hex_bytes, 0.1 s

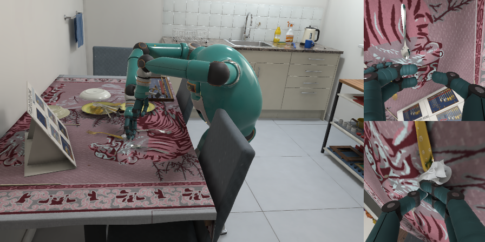R -219 670 1379, 3 82 -57, 32 54 78, 0, tips 0 -5 145, 12 2 146, -12 3 148. L -158 506 1234, -12 99 -6, -22 -9 -97, 21, tips 0 20 130, 12 -18 130, -12 -18 130. Base. Camera 690, 2 38 92, 100 -6 0

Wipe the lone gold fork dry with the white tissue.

7E17DD767800800800FFF8007E881880080D80D800800800800800800800800800D43800800800800800800800800800800800800
